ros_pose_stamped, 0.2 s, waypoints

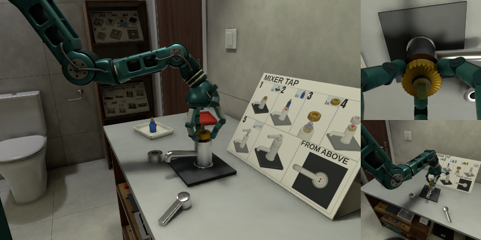R 435 -325 937, 0 1 -100, -53 85 1, 42, tips 0 -29 152, 26 15 152, -24 14 152. Camera -126 -830 1229, 65 70 -31, 72 -69 -4
pose: {position: {x: 0.4353, y: -0.3252, z: 0.9369}, orientation: {x: 0.278, y: -0.961, z: -0.003, w: 0.000}}
gripper: {position: 0.0415}
thumb: {thumb_x: 0.0000, thumb_y: -0.0293, thumb_z: 0.1517}
index: {index_x: 0.0264, index_y: 0.0153, index_z: 0.1518}
middle: {middle_x: -0.0237, middle_y: 0.0137, middle_z: 0.1517}

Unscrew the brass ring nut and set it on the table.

pose: {position: {x: 0.4354, y: -0.3269, z: 0.9375}, orientation: {x: 0.227, y: -0.974, z: -0.001, w: -0.001}}
gripper: {position: 0.0421}
thumb: {thumb_x: 0.0000, thumb_y: -0.0309, thumb_z: 0.1517}
index: {index_x: 0.0272, index_y: 0.0152, index_z: 0.1518}
middle: {middle_x: -0.0242, middle_y: 0.0137, middle_z: 0.1511}
